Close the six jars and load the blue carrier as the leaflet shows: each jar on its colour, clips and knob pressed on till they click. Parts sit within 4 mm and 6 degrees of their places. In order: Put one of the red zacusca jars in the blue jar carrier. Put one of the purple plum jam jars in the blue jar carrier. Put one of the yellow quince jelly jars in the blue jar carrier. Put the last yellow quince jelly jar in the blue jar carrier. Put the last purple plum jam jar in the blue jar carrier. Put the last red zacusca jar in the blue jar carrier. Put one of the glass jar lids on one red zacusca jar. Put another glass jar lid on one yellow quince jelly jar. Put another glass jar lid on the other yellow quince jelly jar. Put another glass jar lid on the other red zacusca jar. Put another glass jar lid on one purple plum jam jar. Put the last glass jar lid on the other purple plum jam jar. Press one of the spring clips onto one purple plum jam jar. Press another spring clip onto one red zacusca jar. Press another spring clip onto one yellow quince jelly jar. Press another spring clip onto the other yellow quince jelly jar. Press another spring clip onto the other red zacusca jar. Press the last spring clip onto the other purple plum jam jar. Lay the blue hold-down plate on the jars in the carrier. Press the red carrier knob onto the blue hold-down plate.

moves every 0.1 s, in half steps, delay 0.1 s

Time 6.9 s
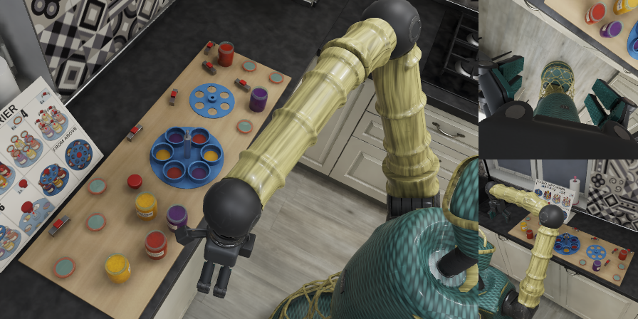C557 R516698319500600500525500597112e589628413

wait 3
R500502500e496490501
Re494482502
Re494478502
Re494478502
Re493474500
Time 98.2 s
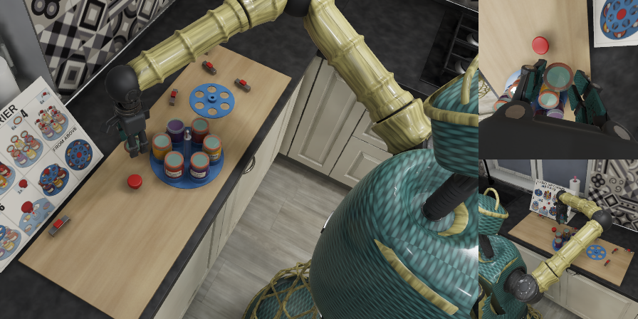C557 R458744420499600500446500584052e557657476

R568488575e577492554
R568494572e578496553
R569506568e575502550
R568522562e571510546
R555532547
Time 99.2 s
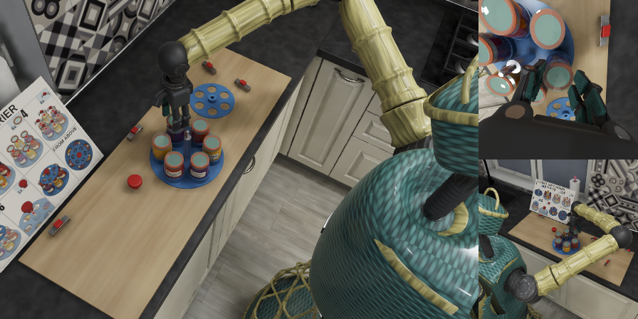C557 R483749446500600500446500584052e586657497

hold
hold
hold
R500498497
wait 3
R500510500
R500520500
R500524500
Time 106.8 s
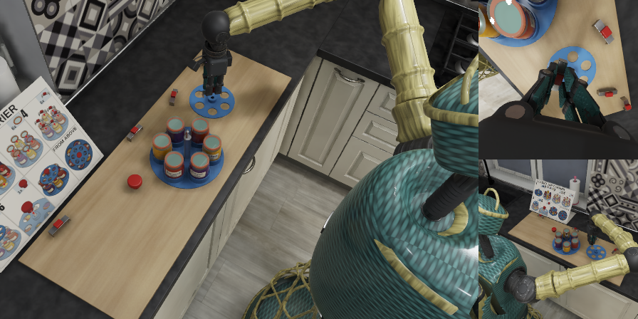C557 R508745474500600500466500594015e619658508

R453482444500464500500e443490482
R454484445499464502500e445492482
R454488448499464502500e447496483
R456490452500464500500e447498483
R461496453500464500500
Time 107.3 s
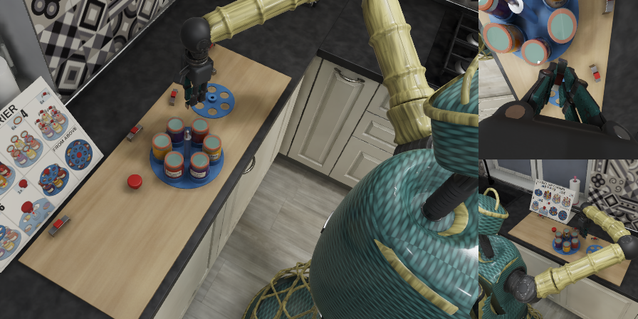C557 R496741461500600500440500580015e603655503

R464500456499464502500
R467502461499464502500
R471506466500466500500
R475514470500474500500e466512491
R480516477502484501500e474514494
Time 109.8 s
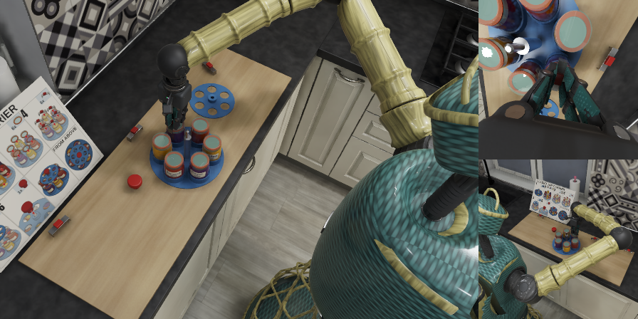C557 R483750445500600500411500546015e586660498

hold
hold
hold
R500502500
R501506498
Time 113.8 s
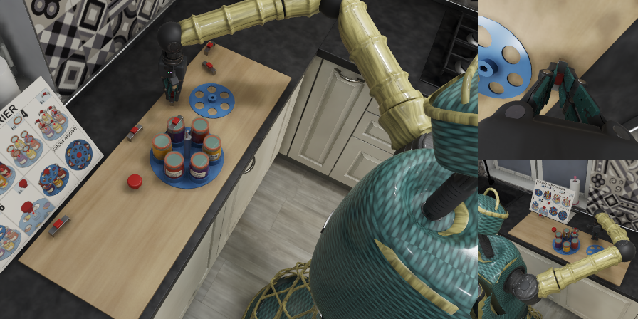C557 R477768488500600500401500513015e591677505

R505450491500504500500
R512428479500508500500e518468499
R520418465500512500500e521464499
R528426449498514499500e522460498
R534434438498514499500e525460497
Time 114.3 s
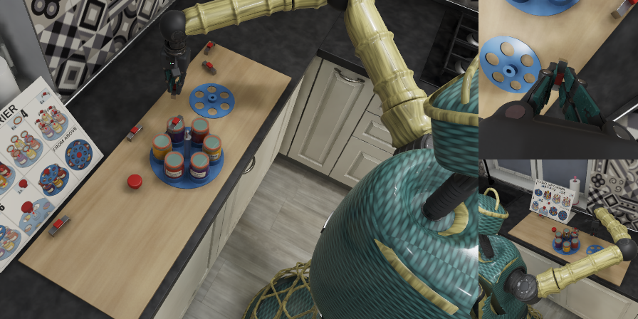C557 R480752482499600500402499520015e595670505

R541446430498514499500e525464497
R544456423500514497500e522468498
R545468418500514497500e518472497
R546476417498514499500e517474495
R546490417498516499500e514478496
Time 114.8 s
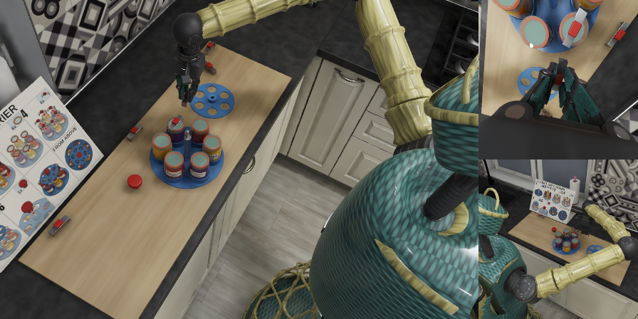C557 R492740462500600500406500533015e601660504

R545500421498518499500e507482495
R534514438498516499500e500492497
R523522459498512499500
R511518480498508499500
hold
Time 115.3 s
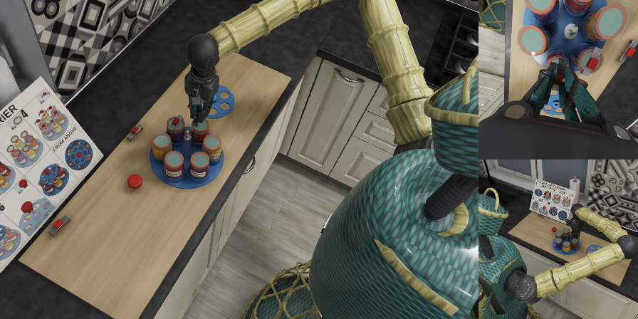C557 R501742446500600500411500545015e603656503

R501500498
hold
R500504500
R500516500
R500528500
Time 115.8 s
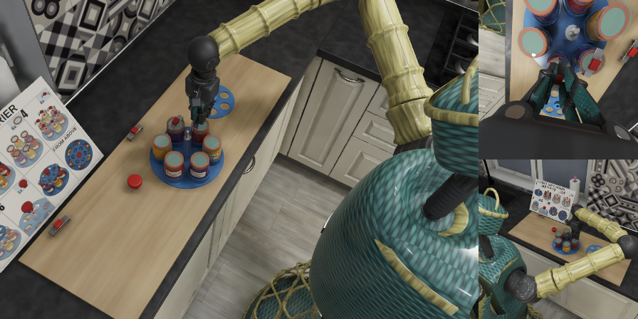C557 R501743446500600500411500546015e603657503

R501530498
R501526498
R501522498e496516505
R498520499
R500520500
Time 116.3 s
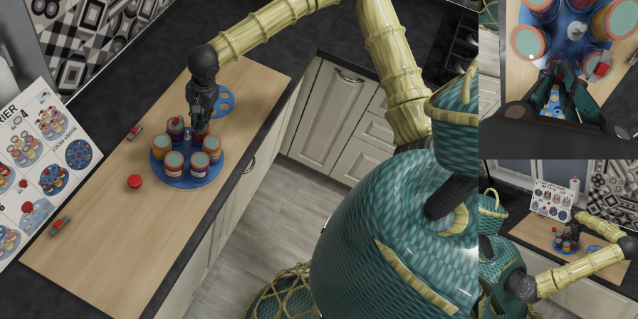C557 R501750446500600500411500546015e601659504

R500526500
R500528500
hold
R500518500
R500508500
R500498500
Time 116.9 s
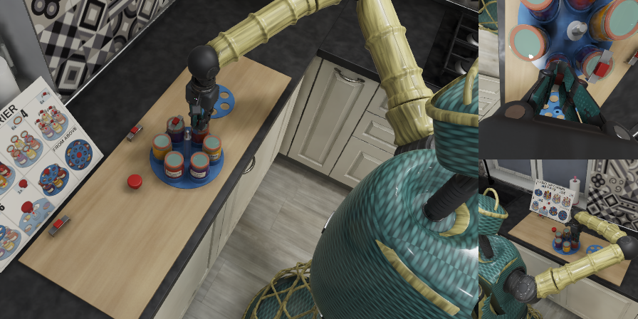C557 R501750446499600500411500546015e601660504

R501492498
R501490498
hold
hold
hold
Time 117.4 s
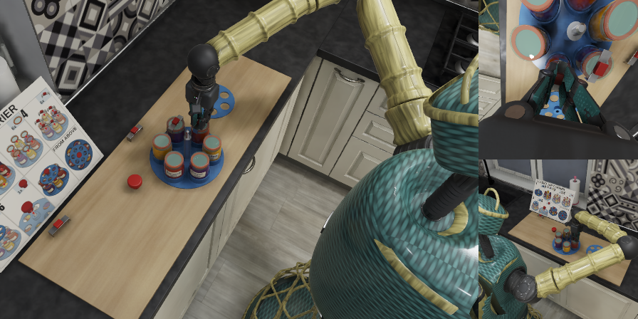C557 R501749446500600500411500546015e602659504

R500502500
R500506500
hold
R501502498500500500515
hold
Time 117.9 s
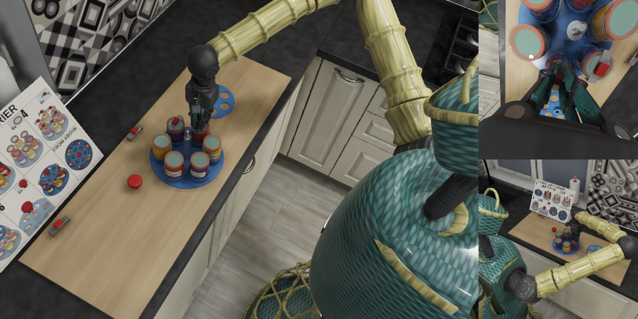C557 R501750446500600500411500546015e601659504

hold
hold
R498496499e499504502
R499476504e507498501
R502456514500500500512e517488501
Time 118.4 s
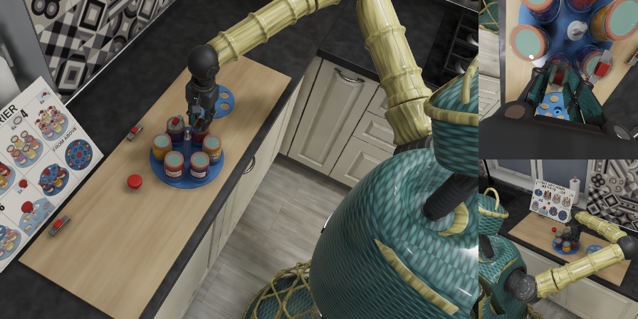C557 R501749446500600499411500546030e601659504

R503456544e531494507
R504470575e541502513
R504488598e544512515
R503498605e543518517
R504506603e536522516
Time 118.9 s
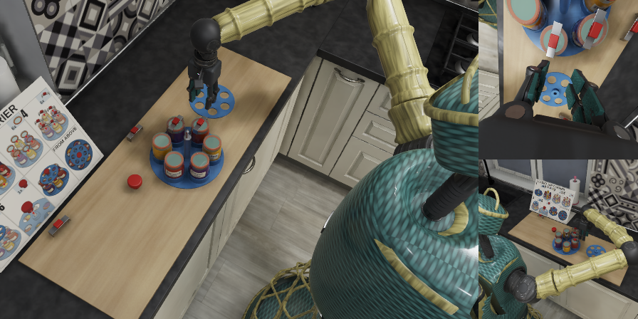C557 R502741461500600499411500546042e610659506

R504508601503498500500e533520513
R503512602e528522513
R503516602e524522512
R505520602e520524511
R505522602
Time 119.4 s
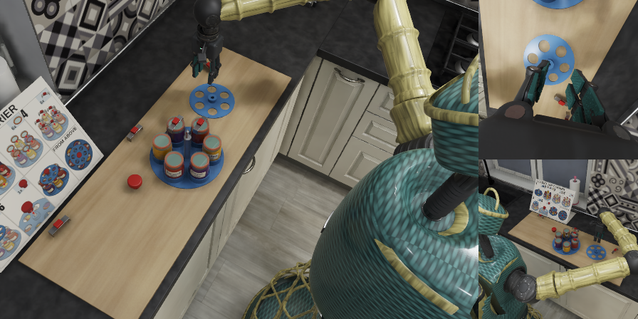C557 R503745492500600499411500545042e619665510

R504522601
R504522601
R502524599e505524507
R502524599e502528507
R504526598
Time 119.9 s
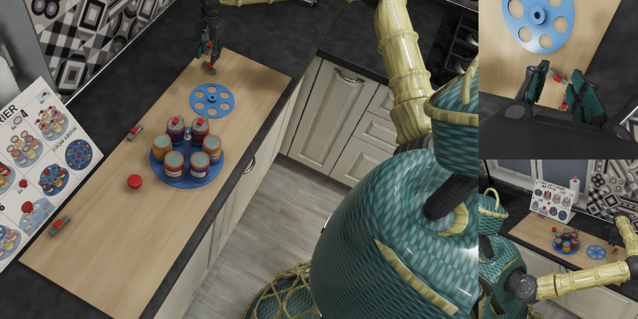C557 R504751519500600499411501545042e622671512

R504528598
R504530598502498501500
R503532592e485528503
R501530575e482528503
R500528554
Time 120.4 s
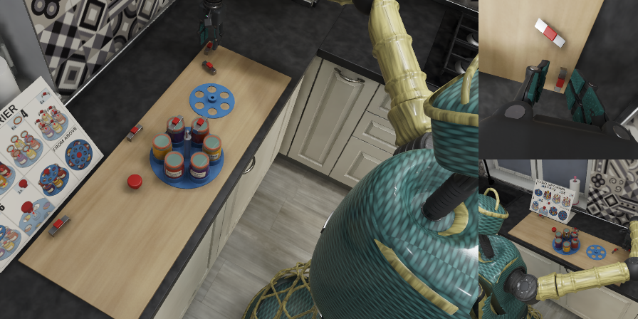C557 R505759546500600499410501545042e619678513

R498516524
R499504504
hold
hold
R498514499
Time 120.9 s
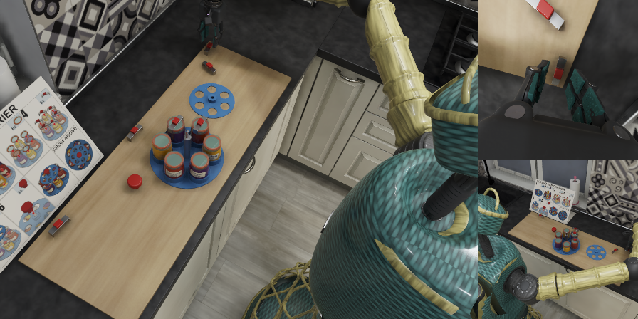C557 R505762551500600499410500544042e617680513

R498528499500498500500
R498528499
R498520499
R500510497
hold
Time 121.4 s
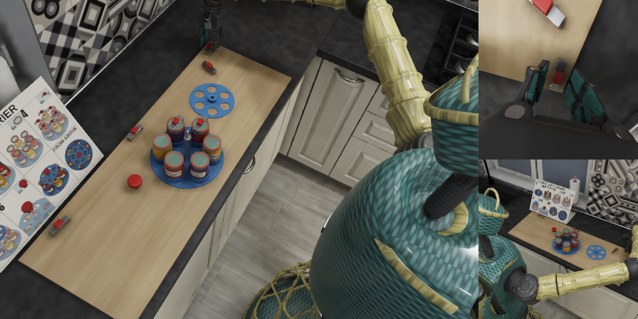C557 R505768551500600499410500544042e616682513

hold
R500498497503500500460
R500498497501500498460
R498498499500500500460
R498498499500500500474
hold
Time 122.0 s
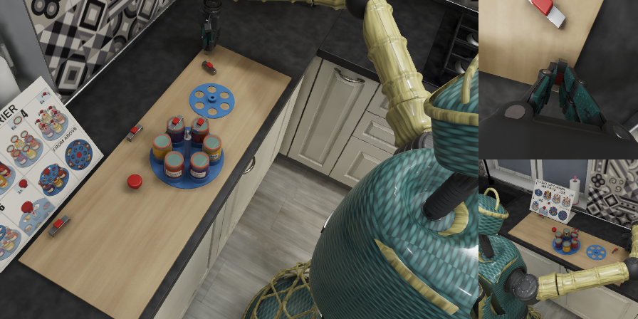C557 R505768551500600500410500544016e615682513

hold
R501494496
R504474485
R508452471e524484502
R514440444
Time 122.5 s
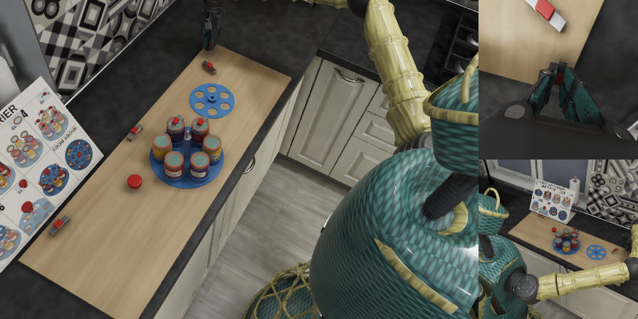C557 R506765549500600500410500544015e616681513

R520442421
R524452406
R523460401e541478500
R519466397e534484499
R517470396497502500500e527484498
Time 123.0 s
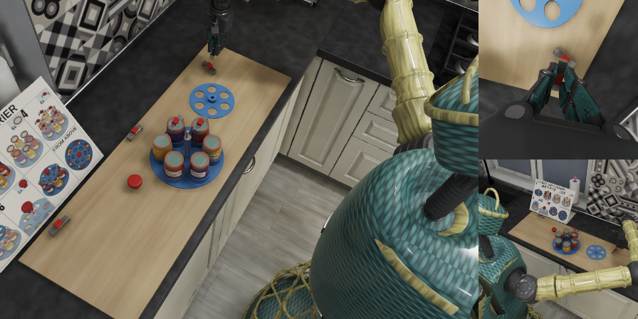C557 R511753529500600501410499544015e628673514

R516472394e518482497
R514474393e511482496
R511478394e501484496
R508482394e494482495
R505484391e485482493
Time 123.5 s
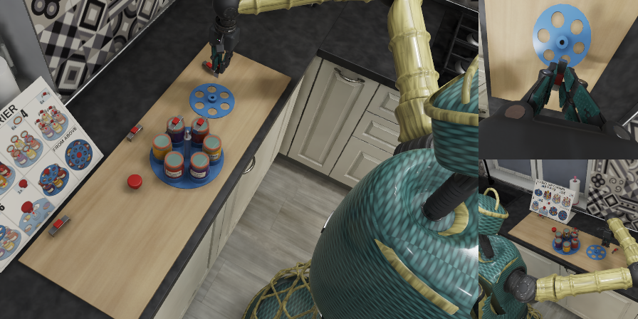C557 R515745499499600501410499544015e633669513

R504484390e481480492
R501486390498502499500e473480492
R498486391e465478490
R494490390e456478488
R491492390e452476487
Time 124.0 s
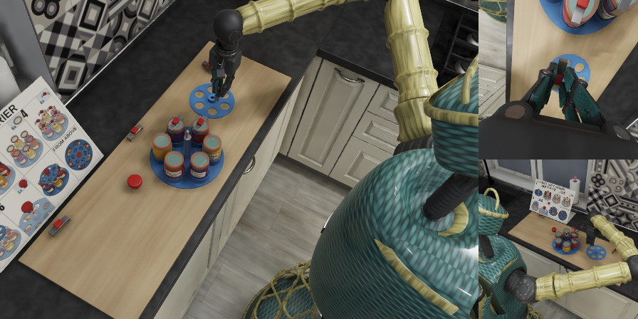C557 R516741470499600501411499545015e628663511

R490494392e444476483
R488494390e439474480
R485500391e434474477
R484504395e430478475
R486512415498502499500e438486478
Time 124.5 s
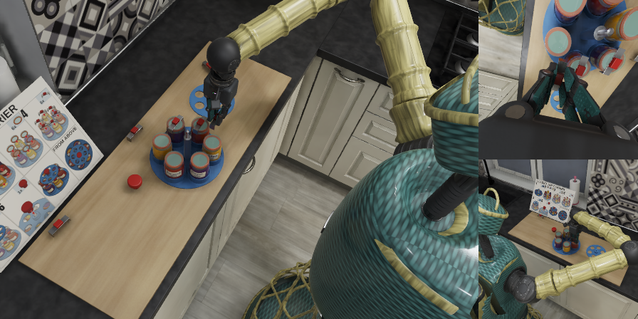C557 R513740441500600501411499545015e613656506

R489518440
R494512469
R498504490
hold
hold
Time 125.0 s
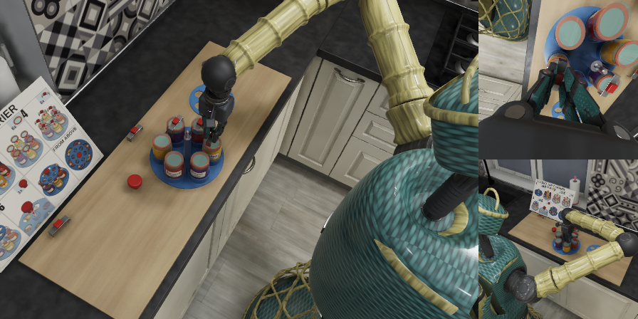C557 R511743431500600500411500546015e602653502

R498514499
R498528499
R500530500
R500524500
R500522500499500502500e498518506
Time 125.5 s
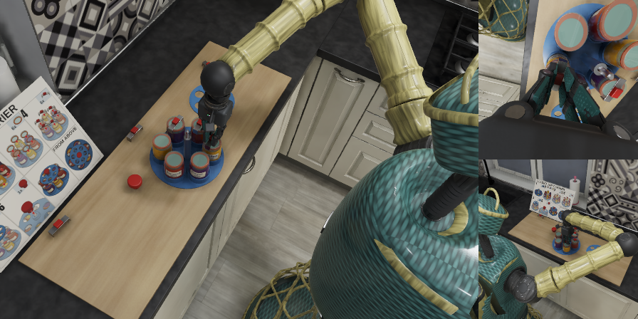C557 R511748431500600500411500546015e601655502

R500522500
R500520500
R500524500
hold
R500524500
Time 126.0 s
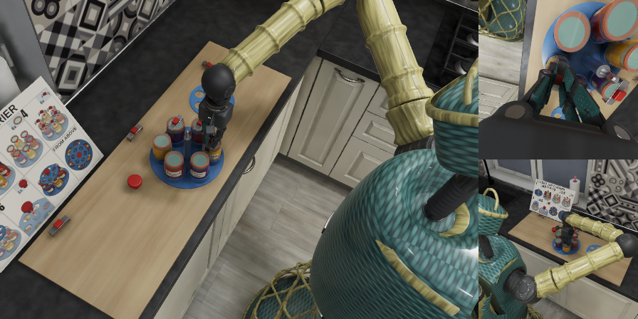C557 R511750430499600500411499546015e600657502

R500516500
R500506500
R500498500
R500490500
hold
hold
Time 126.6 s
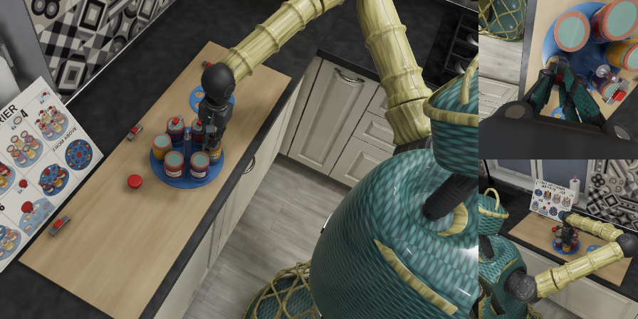C557 R511750431500600500411500546015e601656502

R501496498
hold
hold
R500502497
R498506499e496508502
R500504500e497510503
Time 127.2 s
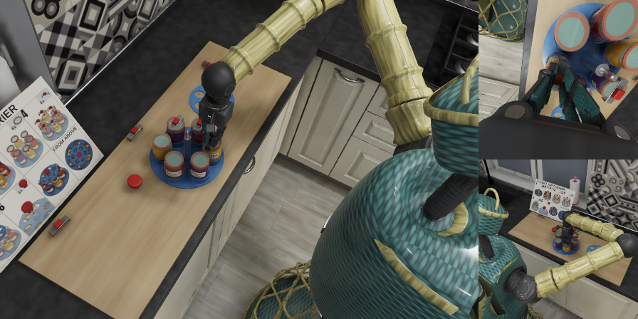C557 R511749431500600500411500546015e601656502

R500500500500500500515
hold
hold
hold
R500498500
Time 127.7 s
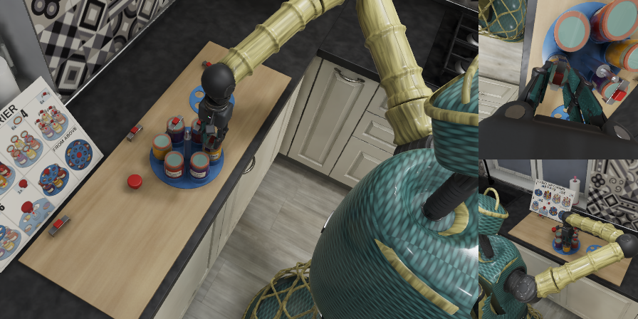C557 R511750431500600500411500546030e601657503

R500480503500498500500
R501460508500494500500
R500460523500484500500
R497472539500472500512
R496486563500466500500e535522518
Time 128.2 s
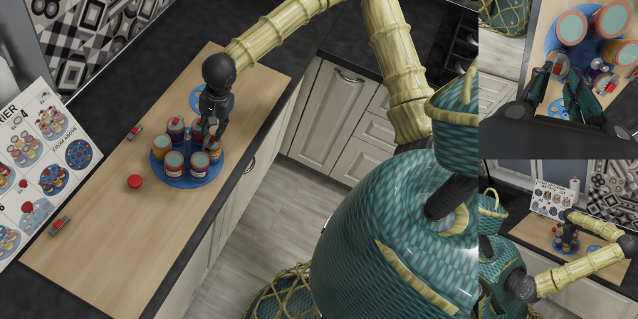C557 R511743433500600500409500540030e604655503

R495494583500462500500e544530522
R495502599500462500500e547532522
R496508604500464500500e545530521
R495514609503468500500e539530518
R495518609503470500500e536530516
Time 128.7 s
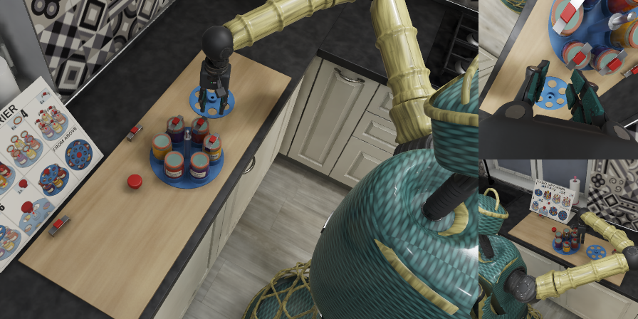C557 R510743459500600499400500505042e615662508

R493520607502470501500e530530514
R493522607502470501500e526530513
R494524606502470501500e520528511
R495528606503470500500e515530510
R493528605502470501500
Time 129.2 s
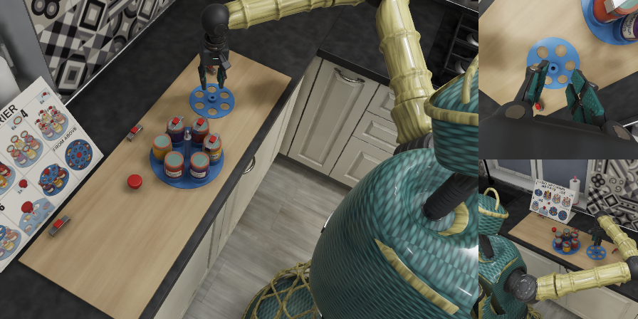C557 R508749488500600499403500477042e623670512

R494530603502470501500
R493532602502466501500
R494534597502464501500e496526505
R495534586503464500500e493528505
R495530570503464500500
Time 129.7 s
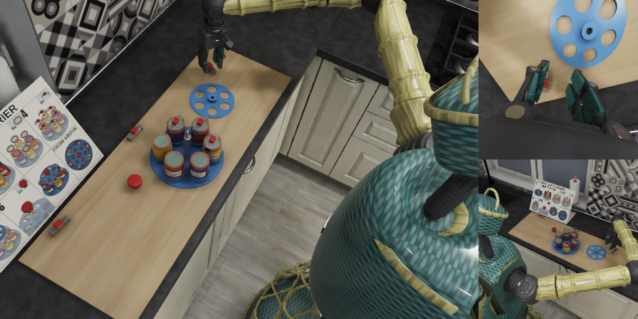C557 R507756513500600499413499451042e624677514

R495524547502470501500
R496518527502478501500
R497508510502488501500
hold
hold
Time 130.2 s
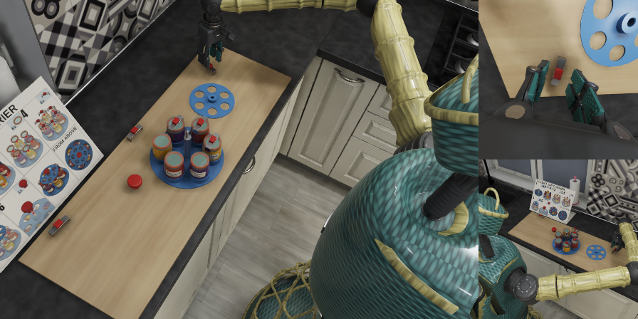C557 R506763525500600499427499431042e623681514

hold
hold
R500514500
R500528500
R498528499
R498518499
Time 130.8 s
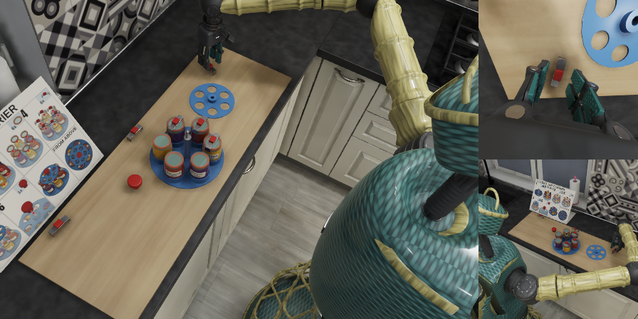C557 R506765525500600499427499432042e622682515

R500510497
hold
hold
R500498500502500501460
R500498500502500501460
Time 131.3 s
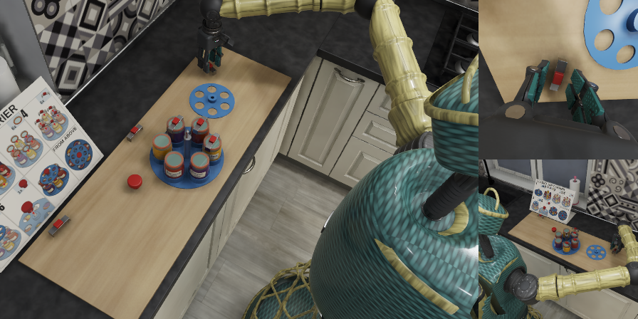C557 R506768525500600499427499432042e622682515

R500498497500500500460
R500498497
hold
hold
R500496497500502500500
R498486490501508498500e500502500
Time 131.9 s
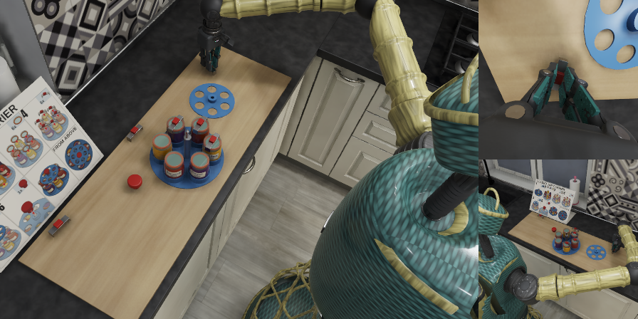C557 R506768525500600500427499432015e622682515

R493474479501518498500e498496499
R487462459500528500500
R481454441500534500500
R475450426500536500500
R472448413498536499500e478468490
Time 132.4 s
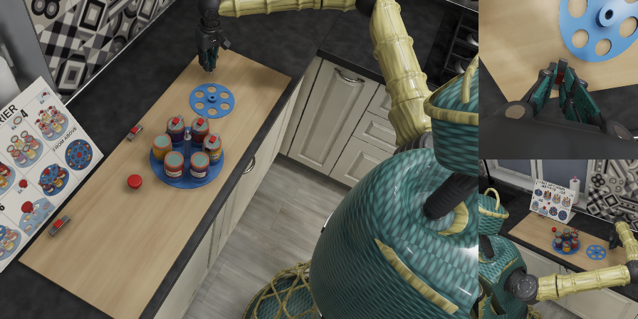C557 R503761517500600500415500447015e621679514

R469450408498534499500e469470488
R468454405500532500500e463468486
R468456402500530500500e460466483
R466456401498528499500e458468482
R466460401498528499500e452470480
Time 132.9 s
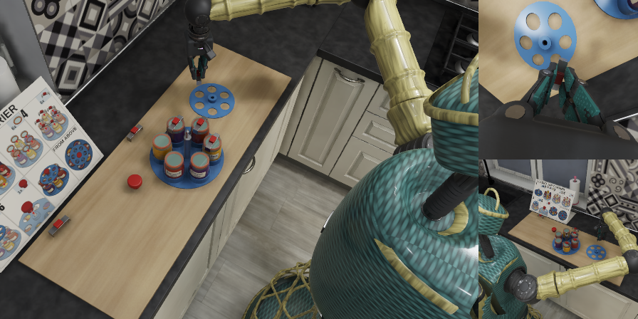C557 R495748493500600501403500476015e612670510

R466464401500528500500e452466477
R468470400500528500500e449466474
R467472397499528502500e446468472
R466474396499530502500e444468468
R465480397497532500500e441472465
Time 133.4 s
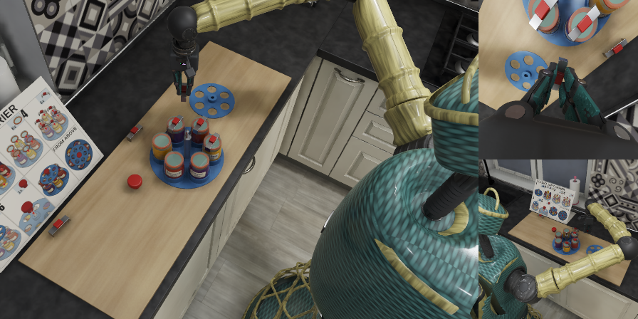C557 R487740469500600501400500499015e598661503

R466488396498532499500e438476463
R466496398500534500500e434476460
R468508405500536500500e437482460
R471520415499534502500e442490464
R479530434499526502500e453500472
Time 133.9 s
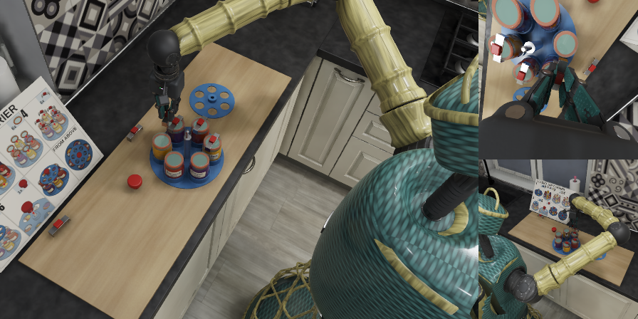C557 R477737439500600500406500533015e581654493

R487530456499516502500
R495520478
R498506493500502500500
hold
hold
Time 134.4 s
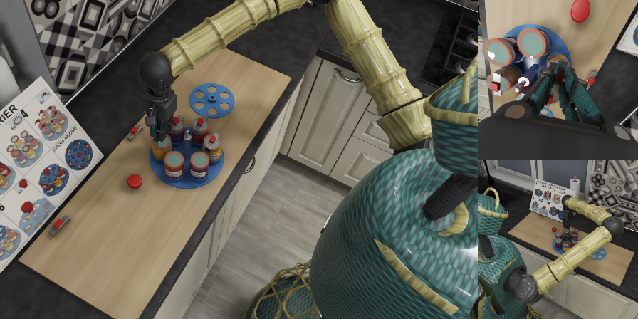C557 R474743429500600500411500546015e573654488

hold
hold
R502516501
R502530504
R500534503
R500526500e496518505
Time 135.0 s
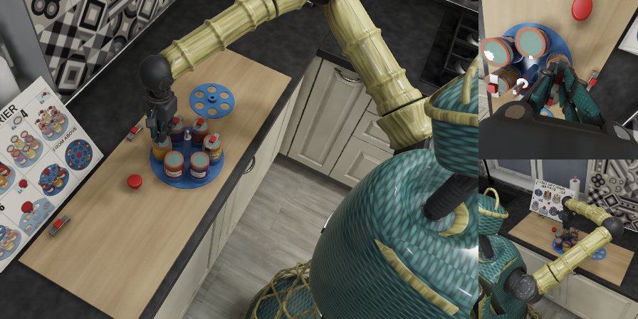C557 R474746429500600500411500546015e573655488

R501522498
R500520500
R500520500
R500526500
R500528500
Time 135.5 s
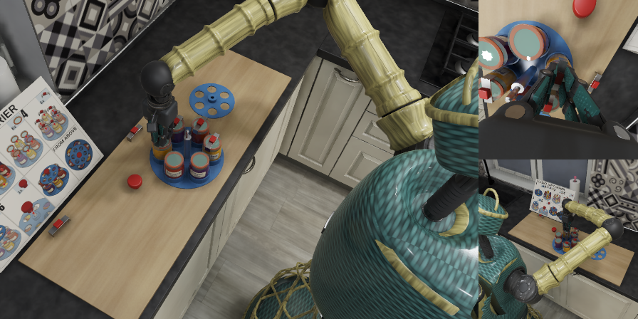C557 R474750429500600500411499546015e572657489

hold
R500518500
R500508500498500499500
R500500500
R500492500
hold
